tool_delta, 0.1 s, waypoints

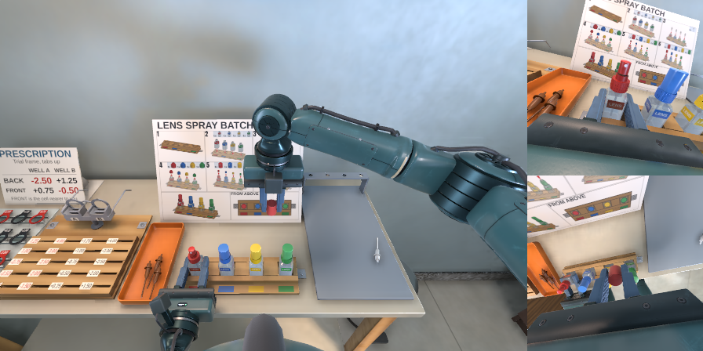R 17 382 350, -1 100 -1, 100 1 1, 22. L -158 513 287, -1 8 100, 100 0 1, 31. Base. Head 0 40. Camera 1362, 0 64 76, 100 0 0

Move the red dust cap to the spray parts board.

R529582503500500501491 L500500499501499500490 B500500500 E495499
